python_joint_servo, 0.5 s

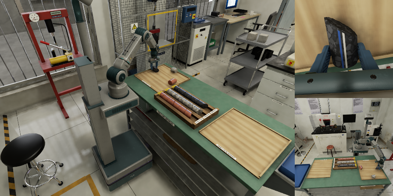R joints -20 51 13 82 -13 49 -49, 592 283 45, 1 0 -100, -100 6 -1, 49. Torso joints 559. Base. Camera -337 -1059 886, 42 68 -60, 84 -54 -1
arm.servo_j([-0.354, 0.883, 0.219, 1.429, -0.234, 0.850, -0.864])
arm.gripper.move(0.049)
torso.move(0.559)
base.move(0.000, 0.000, 0.000)

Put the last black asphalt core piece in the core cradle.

arm.servo_j([-0.272, 0.718, 0.194, 1.541, -0.162, 0.889, -0.770])
arm.gripper.move(0.038)
